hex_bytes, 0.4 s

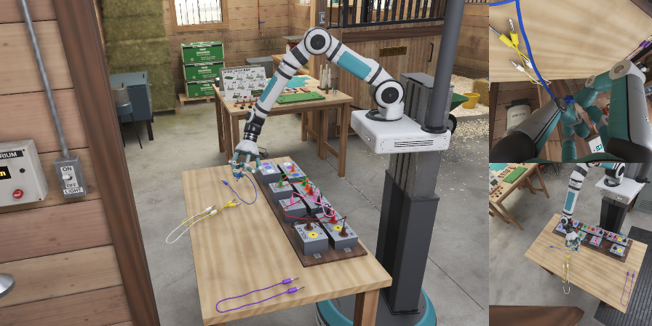R -51 701 1395, -29 80 -52, -30 -60 -74, 26, tips 0 28 99, 26 -9 108, 8 10 145, -17 14 148, -26 -8 109. Base. Camera 891, -2 42 91, 100 5 0

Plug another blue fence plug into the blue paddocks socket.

7F780180D7F87FF800EDF8008008008008008008008008008008008008008008006AE6FD7FD
